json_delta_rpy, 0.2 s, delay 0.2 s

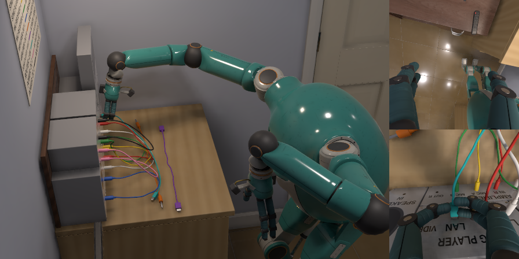R 631 -478 132, 25 1 -97, 15 99 4, 6, tips 0 -14 130, 12 7 130, -12 12 132. L 364 311 262, 0 0 -100, 0 -100 0, 126, tips 0 75 145, 12 -74 147, -12 -74 147. Base. Camera 847 1272 1305, -25 -77 -58, -95 31 -1

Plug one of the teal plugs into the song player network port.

{"right": {"position": {"x": 4.4, "y": -1.1, "z": -0.1}, "grip": 0.00}}
